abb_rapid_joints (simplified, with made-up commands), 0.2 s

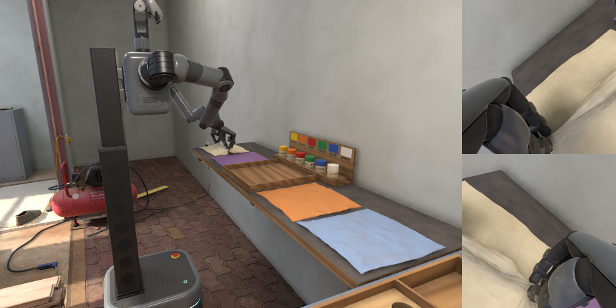R joints 88 1 -114 79 49 -63 121, 511 188 839, 1 -1 -100, 100 -1 1, 0, tips 19 41 122, 24 56 123, 6 48 125, -14 42 56. L joints 65 89 -117 106 -6 -19 114, 513 371 839, 1 -1 -100, -100 1 -1, 0, tips 17 -32 123, 24 -48 124, 6 -45 123, -14 -43 56. Torso joints 710. Base. Camera -104 -1340 1218, 37 90 -25, 92 -39 -1
T_ROB_R: MoveAbsJ [88.2,0.8,-113.7,78.6,48.5,-62.7,120.6], v10, fine, tool0;
T_ROB_R: g_MoveTo 0.0;
T_ROB_R: Set_thumb [18.7,40.9,121.9];
T_ROB_R: Set_index [24.4,56.5,122.9];
T_ROB_R: Set_middle [5.6,47.7,124.7];
T_ROB_R: Set_ring [-13.5,42.5,56.5];
T_ROB_L: MoveAbsJ [64.5,88.6,-116.7,105.9,-5.9,-18.7,114.0], v10, fine, tool0;
T_ROB_L: g_MoveTo 0.0;
T_ROB_L: Set_thumb [17.2,-31.9,122.8];
T_ROB_L: Set_index [23.5,-47.7,124.0];
T_ROB_L: Set_middle [5.6,-45.1,123.2];
T_ROB_L: Set_ring [-13.6,-43.0,56.2];
Set_torso [709.6];
Set_base [0.0,0.0,0.0];

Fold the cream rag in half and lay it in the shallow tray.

T_ROB_R: MoveAbsJ [89.0,1.8,-112.8,80.1,48.9,-63.5,120.3], v50, fine, tool0;
T_ROB_R: Set_thumb [18.7,50.5,118.5];
T_ROB_R: Set_index [24.5,55.3,122.8];
T_ROB_R: Set_middle [5.6,39.6,120.4];
T_ROB_R: Set_ring [-13.4,42.3,56.6];
T_ROB_L: MoveAbsJ [66.6,89.7,-118.0,107.5,-3.9,-18.9,112.0], v50, fine, tool0;
T_ROB_L: Set_thumb [18.2,-46.9,118.8];
T_ROB_L: Set_index [22.6,-40.4,120.9];
T_ROB_L: Set_middle [5.6,-39.3,120.0];
T_ROB_L: Set_ring [-13.4,-43.4,56.1];
Set_base [0.1,0.0,0.0];
